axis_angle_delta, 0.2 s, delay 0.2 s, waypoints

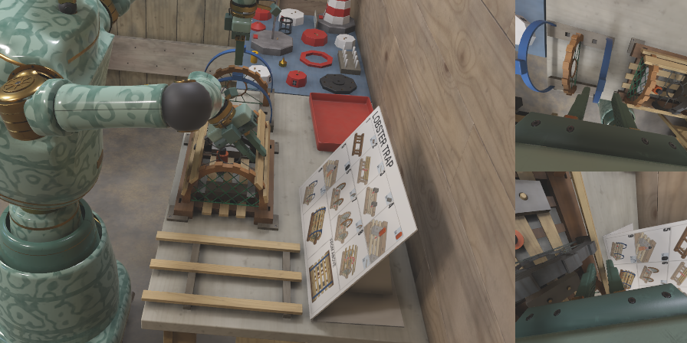R 545 -28 119, 67 0 -74, 74 0 67, 20. L 478 271 220, 0 0 -100, 0 -100 0, 40. Base. Camera 506 -1212 956, 3 80 -60, 100 3 9

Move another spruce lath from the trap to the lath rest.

right position: 0.0 0.0 0.0; rotation: 0.41 -0.80 0.44 0.4; gripper: 0.0
left position: 0.0 0.0 -0.1; rotation: -0.11 0.03 0.99 0.5
